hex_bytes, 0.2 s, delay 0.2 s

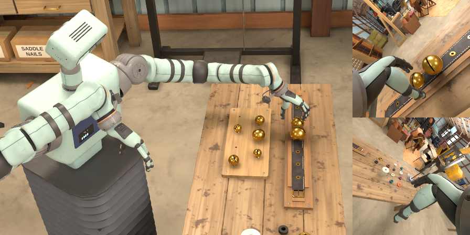R -212 944 1045, 0 100 0, 79 0 -61, 81, tips 13 -10 103, 18 89 104, 3 90 105. L 295 1242 1532, 0 100 0, -99 0 16, 64, tips 12 -1 105, 18 -77 105, 4 -77 106. Base. Camera 2123, -7 61 79, 99 11 0

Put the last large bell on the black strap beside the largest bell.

8008008008008008000008008008008008008008008008008F2A10800800800800366800800800800800800800800800800800800
